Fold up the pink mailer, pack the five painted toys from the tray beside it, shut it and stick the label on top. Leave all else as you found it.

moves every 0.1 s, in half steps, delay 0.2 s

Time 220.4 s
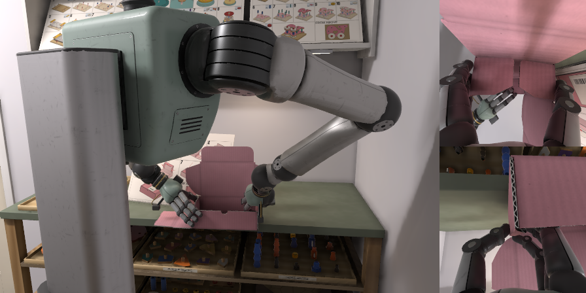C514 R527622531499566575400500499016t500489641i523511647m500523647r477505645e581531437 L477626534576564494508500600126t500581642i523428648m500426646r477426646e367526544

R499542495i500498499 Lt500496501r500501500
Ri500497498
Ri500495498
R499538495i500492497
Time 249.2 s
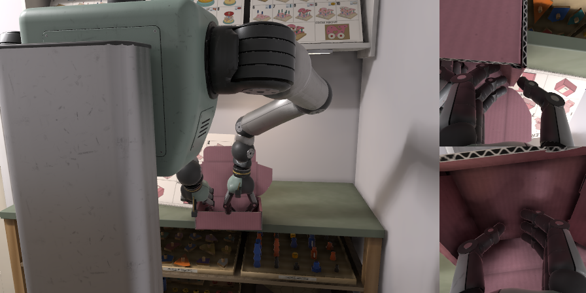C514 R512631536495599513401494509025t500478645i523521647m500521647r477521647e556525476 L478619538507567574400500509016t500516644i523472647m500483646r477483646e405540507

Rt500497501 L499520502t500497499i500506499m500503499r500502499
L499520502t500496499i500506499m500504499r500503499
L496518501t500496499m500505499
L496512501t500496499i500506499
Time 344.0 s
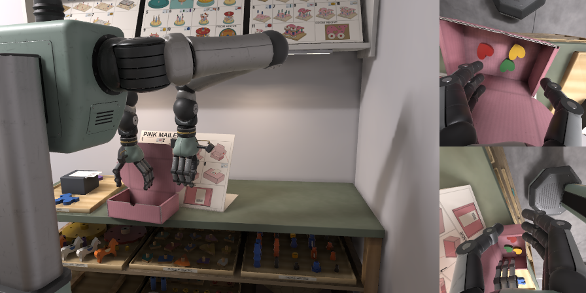C514 R470595524499600508461507408030t500475645i523523647m500523647r477523647e530496487 L415605554502600503404501528096t500557645i523444647m500443647r477444647e349506574

L399492521506508498500e400484491
Re500508500 L395494531508500496500e384490483
L393496537508498496500e381494470
L403498545508500498500
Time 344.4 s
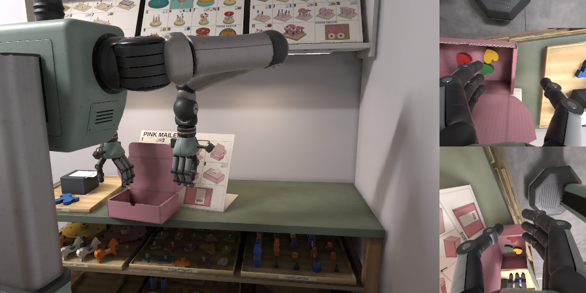C514 R470595525499600508461507408030t500475645i523523647m500523647r477523647e530496487 L394603559503600506406500535096t500557645i523444647m500443647r477444647e327503572

L416496560508498498500
L430498576508494498500
L447500590506494500500
L459500601506494502500
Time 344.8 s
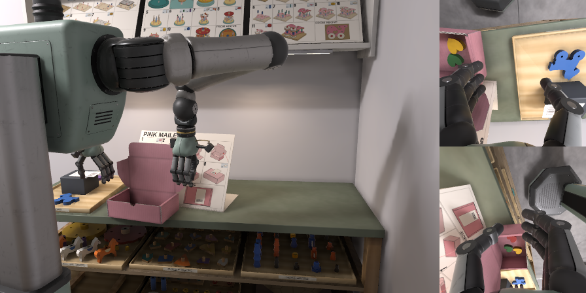C514 R469595525499600508461507408030t500475645i523523647m500523647r477523647e530497487 L375603572504599512406500533096t500557645i523444647m500443647r477444647e304503563

L463498603506492502500e490492494
L463498599506492500500
L461498601506492500500
L461498599506492500500
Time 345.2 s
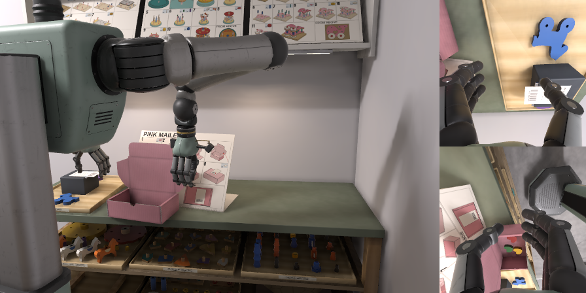C514 R470595525499600508461507408030t500475645i523523647m500523647r477523647e530497487 L365603598503599516404498528096t500557645i523444647m500443647r477444647e301502560

L463498601506494500500
L463498601506494500500
L461498599506492502500e533498519
L461498601506492502500e537496521
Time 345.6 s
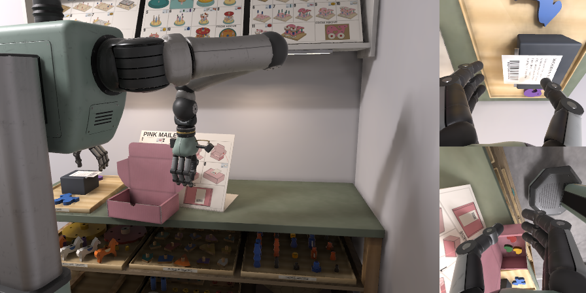C514 R469595525499600508461507408030t500475645i523523647m500523647r477523647e530497487 L358603618502598519403498523096t500557645i523444647m500443647r477444647e303503562

L463496601506492500500
L463496599506494500500
L463496599506494502500
L468496581506494502500
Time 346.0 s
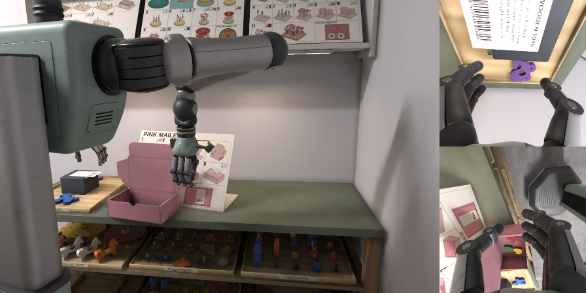C514 R469595525499600508461507408030t500475645i523523647m500523647r477523647e530497487 L349603641501598522402497518096t500557645i523444647m500443647r477444647e312503567

L485496538
hold
hold
hold
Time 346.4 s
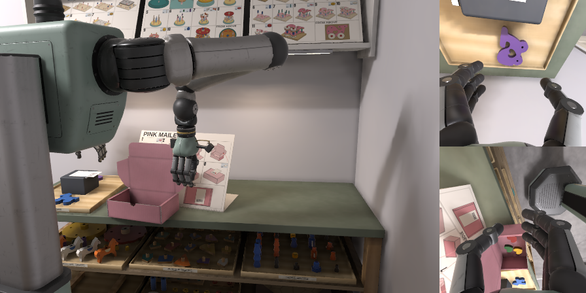C514 R469595525499600508461507408030t500475645i523523647m500523647r477523647e530497487 L345603652499597523401496515096t500557645i523444647m500444647r477444647e319506569

L502498498e508514502
Le506526502
Le502532498
Le502530498
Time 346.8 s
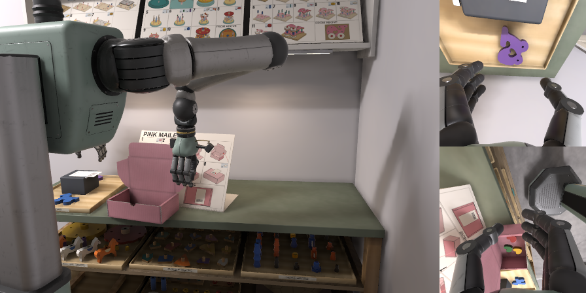C514 R469595525499600508461507408030t500475645i523523647m500523647r477523647e530497487 L346603652499597524401496515096t500557645i523444647m500444647r477444647e319508569

L498498496e504532498
Le506530498
Le508532498
Le508528498
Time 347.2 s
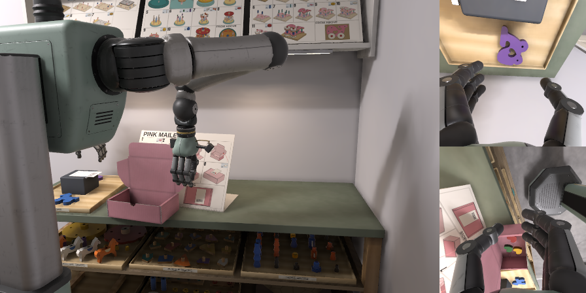C514 R469595525499600508461507408030t500475645i523523647m500523647r477523647e530497487 L345603652500597524401496515096t500557645i523444647m500444647r477444647e318514568

L502498498e510528496
L502496498502500500500e508530498
Le508528498
Le510528498
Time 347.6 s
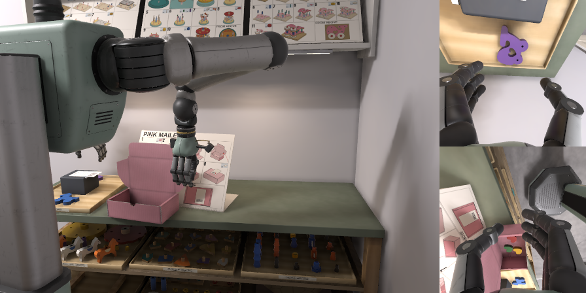C514 R469595525499600508461507408030t500475645i523523647m500523647r477523647e530496487 L345603652500597524401496515096t500557645i523444647m500444647r477444647e318520567

Le514524500
Le514526498
L500496498e516528498
Le516526498
